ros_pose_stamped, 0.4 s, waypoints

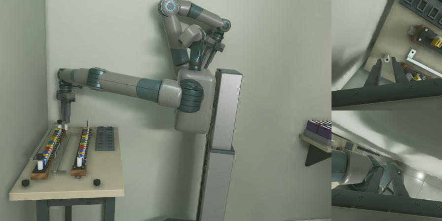R -7 -306 416, 33 -6 -94, -83 -49 -26, 30. L 746 -78 59, 0 0 -100, -78 62 0, 32. Base. Camera 106 1353 545, 5 -97 -25, -99 -8 9
right_pose: {position: {x: -0.0072, y: -0.3056, z: 0.4158}, orientation: {x: -0.850, y: 0.499, z: -0.158, w: 0.060}}
right_gripper: {position: 0.0305}
left_pose: {position: {x: 0.7464, y: -0.0775, z: 0.0586}, orientation: {x: -0.435, y: 0.900, z: 0.002, w: 0.001}}
left_gripper: {position: 0.0315}
base: {forward: 0.0000, left: 0.0000, turn_left: 0.000}

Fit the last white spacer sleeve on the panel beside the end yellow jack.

right_pose: {position: {x: -0.0070, y: -0.3056, z: 0.4158}, orientation: {x: -0.850, y: 0.499, z: -0.158, w: 0.060}}
left_pose: {position: {x: 0.7455, y: -0.0777, z: 0.0315}, orientation: {x: -0.436, y: 0.900, z: 0.002, w: 0.001}}
base: {forward: -0.0001, left: -0.0001, turn_left: 0.000}
